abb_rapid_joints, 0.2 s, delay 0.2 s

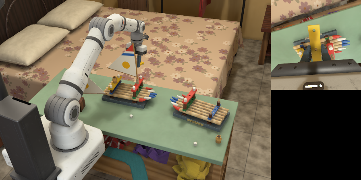R joints -3 56 63 1 72 7, 716 37 167, -18 1 -98, -8 -100 0, 29. Torso joints 568. Camera -648 -779 1154, 69 42 -59, 48 -87 -6
MoveAbsJ [-2.8,55.9,62.5,1.4,71.6,6.8], vmax, fine, tool0;
g_MoveTo 28.8;
Set_torso [567.5];

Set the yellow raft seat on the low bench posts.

MoveAbsJ [7.0,55.7,62.0,-0.2,72.4,-2.0], vmax, fine, tool0;
g_MoveTo 0.3;
